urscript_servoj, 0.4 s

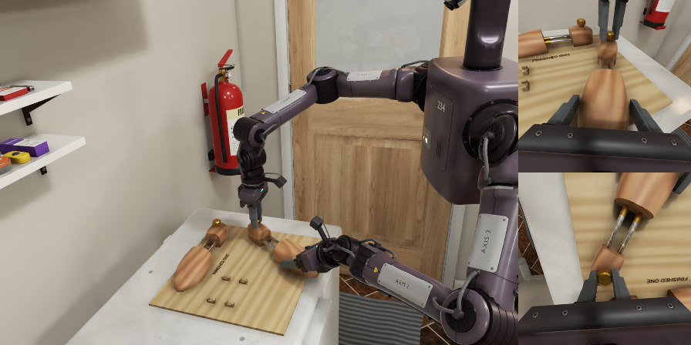R joints 88 30 -104 72 -75 2 152, 566 -193 75, 0 -1 -100, 33 95 -1, 23. L joints 23 37 -72 106 2 -26 -141, 451 -61 34, 57 -65 -50, -75 -66 0, 84. Torso joints 800. Base. Camera 483 934 752, 5 -91 -42, -100 -3 -7
servoj([1.5300, 0.5194, -1.8162, 1.2538, -1.3080, 0.0375, 2.6472]) # right
rq_move(201) # right
servoj([0.4026, 0.6429, -1.2586, 1.8558, 0.0322, -0.4465, -2.4598]) # left
rq_move(61) # left
set_torso([0.800])
set_base([0.000, 0.000, 0.0000])

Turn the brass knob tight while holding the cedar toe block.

servoj([1.5291, 0.5179, -1.8151, 1.2501, -1.3088, 0.0382, 2.6498]) # right
rq_move(178) # right
servoj([0.4038, 0.6423, -1.2590, 1.8539, 0.0302, -0.4449, -2.4598]) # left
rq_move(83) # left
set_base([0.000, 0.000, 0.0001])
